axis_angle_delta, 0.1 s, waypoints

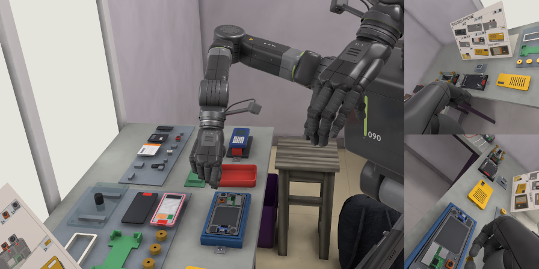R 437 -221 77, 0 -1 -100, 71 70 -1, 1, tips 18 34 106, 19 56 108, 7 45 63, -10 43 56, -22 42 51. L 397 95 343, 0 0 -100, -100 0 0, 96, tips 15 12 123, 21 -106 124, 4 -106 125, -13 -107 122, -28 -104 102. Base. Camera 915 527 660, -46 -77 -45, -84 54 -7

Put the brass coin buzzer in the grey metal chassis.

right position: 2.2 7.8 -1.0; rotation: 0.60 -0.17 -0.78 0.7; gripper: 0.0; thumb: 0.0 0.6 -0.3; index: 0.1 -0.6 -0.4; middle: 0.0 0.0 0.1; ring: 0.0 0.0 0.0; little: 0.1 -0.1 0.1
left position: -0.1 -0.1 0.0; rotation: -0.85 -0.51 -0.12 0.1
base: 0.0 0.0 0.0
